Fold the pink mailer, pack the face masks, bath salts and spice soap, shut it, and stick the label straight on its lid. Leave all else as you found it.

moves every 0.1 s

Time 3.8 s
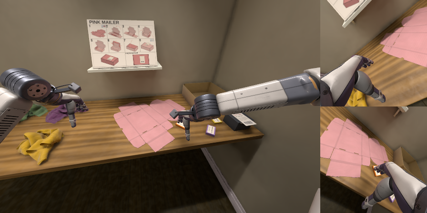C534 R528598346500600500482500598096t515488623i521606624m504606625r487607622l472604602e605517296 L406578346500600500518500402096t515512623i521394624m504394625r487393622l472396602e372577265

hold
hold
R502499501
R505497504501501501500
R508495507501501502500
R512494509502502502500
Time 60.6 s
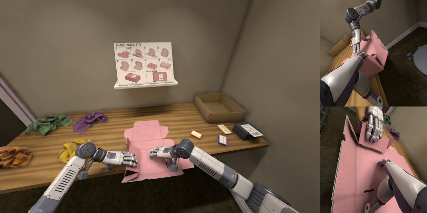C533 R502663339498600503410497543096t515463605i521630606m504631608r488631604l470624585e592624283 L445656326516599502403516483096t515536606i521370606m504368608r487369604l469374583e397627247

L490482501503499480500i500502501m500503502
L482483499503498480500
L467485497503497481500
L455490495503496484500i500499500
Rm501486508 L446497493502496490500
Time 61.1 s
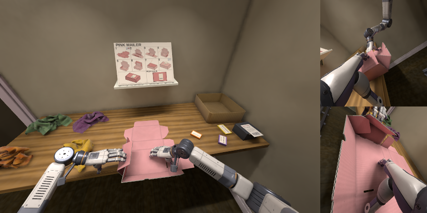C533 R502663339498600503410497543096t515463605i521630606m504631608r488631604l470624585e592624283 L433647324546588510414547482096t515536606i521371607m504371609r488369605l469375583e394627240

L451503493500497496500m501500500
L470503498m500499499
Rm501486507 L490502501499499500500
Lm500499499
hold
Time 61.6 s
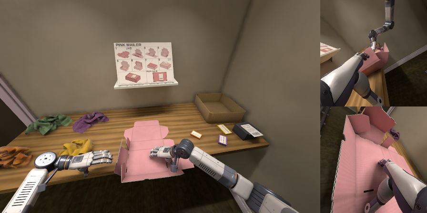C533 R502663339498600503410497543096t515463605i521630606m504631608r488631604l470624585e592624283 L420647321549586512416550479096t515536606i521370607m504370608r488369605l469375583e390625236

hold
hold
R503514499 L495485502500496501500
R503509499 L492469501500491501500
R503505499 L501463499499490502500
R503501499 L516468497498490503500
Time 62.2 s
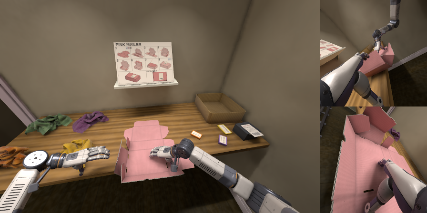C533 R503662339498600502410497543096t515464606i521630606m504630609r488631604l470624585e593624283 L419637321546587516418549471096t515536606i521370607m504370608r488369605l469375583e388623232

R502497499m501487506 L531478496498493505500
R503492500 L540488495497495506500
R507477501t501500500m501495502 L544494495497496507500
R513462502t501496498m500505498 L545494495497496507500
R524458503t502495497m499511494 L545494495497496507500
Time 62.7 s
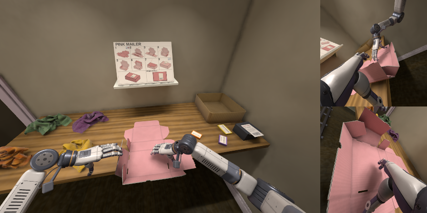C534 R506653338499600501410498543096t514468609i521630606m505619614r488631604l470624585e596621284 L438630318534593515416537460096t515536606i521370607m504370608r488369605l469375583e388624229

R534465503m499511495 L545496497497496506500
R542474498500498502500m499507496 L544500504497495507500e515508522
R545483491502495504500 L543503511496494508500e520510530
R544497480504492507500i500499501 L542506516495494508500e524508536
R542509471505489509500e547471452 L541508518495494508500e527506537
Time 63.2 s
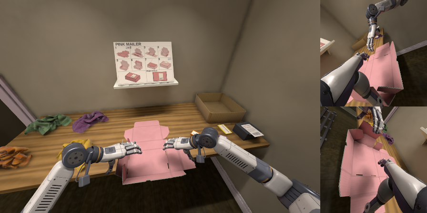C534 R526641335493600504407492537096t515464606i521630607m504630608r488631604l470624585e615608276 L459631321520597511416523450096t515536606i521370607m504370608r488369605l469375583e396627242

R540515466505488511500e544466448 L540509520495493508500
R538516466505488511500 L538511520495493508500
R537516468506488510500 L533516519496493507500
R535517470506488509500 L526523517497494506500
R534517471505489509500 L518529515497495505500
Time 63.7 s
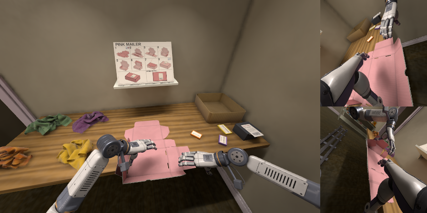C534 R544648319474596511405472515096t515464606i521629607m504630608r488631604l470624585e632590254 L476638331506600504421507439096t515536606i521370607m504370608r488369605l469375583e410629258

R534517470505489510500 L511534513498495503500
R531522472505489509500e496513461 L507538512498495502500
R525532476504491508500e490523470 L506541511499496502500
R514542484502493505500 L505537509499497502500
R502550494 L502528505
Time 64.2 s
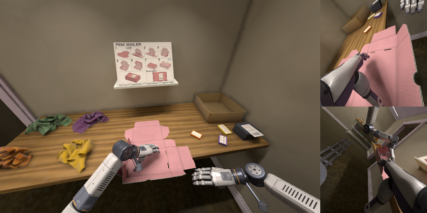C534 R558662308458590513409458497096t515464606i521629607m504630608r488631604l470624585e630597238 L481657337501600500425501433096t515536606i521370607m504370608r488369605l469375583e417632258

R495540500 L500519502
R495522501500500500500 L499517500
L500516500
L500517499
L499519499
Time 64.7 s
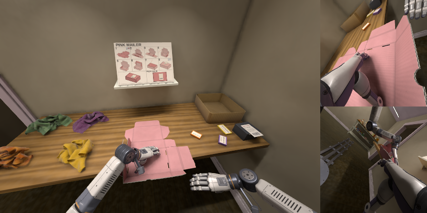C533 R557672308458590513409458496096t515464606i521629607m504630608r488631604l470624585e626605239 L481663338502600501426502433096t515537605i521370607m504368606r488369605l469375583e418633257

L498519499
Lt500498502m500502503
Lm500503504
Lt500498503
Li501500500m500504505
Lt500497503
R500501503 Lt500497504
R500501504 Lm499505505
